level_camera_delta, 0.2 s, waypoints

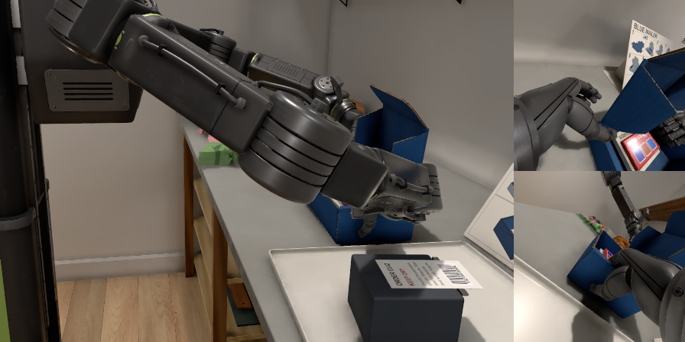R 198 361 871, -6 92 38, -17 -39 91, 6, tips 13 32 104, 17 50 105, 4 51 104, -11 51 102, -24 57 92. L 259 268 1103, -4 53 -85, -99 -12 -3, 60, tips 13 -3 104, 18 -76 105, 4 -76 105, -11 -76 102, -23 -77 91. Base. Camera 390, 1 28 96, 100 -3 0

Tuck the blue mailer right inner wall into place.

R499509501493500499494t501513495i500491497m500498499r500499500l500498500 L501501500500500500501t500500500i500500500m500500500r500500500l500500500 B500500500
